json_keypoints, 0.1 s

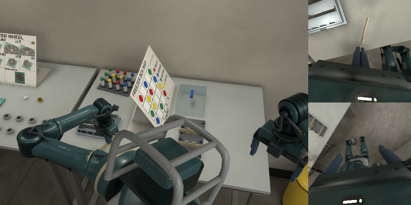R 328 -129 446, 0 0 -100, 0 -100 0, 110. L 201 518 100, 0 1 -100, 10 -100 0, 1. Base. Camera -228 -261 1122, 50 54 -68, 72 -69 -2
{"right": {"points": [328.2, -128.9, 566.5, 328.2, -63.8, 446.5, 328.1, -193.8, 446.4]}, "left": {"points": [200.6, 517.4, 219.9, 202.2, 507.5, 99.9, 200.1, 528.5, 100.0]}, "base": [0.0, 0.0, 0.000]}

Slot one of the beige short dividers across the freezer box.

{"right": {"points": [328.2, -128.4, 566.7, 328.2, -63.4, 446.7, 328.2, -193.4, 446.7]}, "left": {"points": [189.4, 572.5, 219.9, 192.1, 563.4, 99.9, 187.6, 583.0, 100.0]}, "base": [-0.2, 0.1, 0.000]}
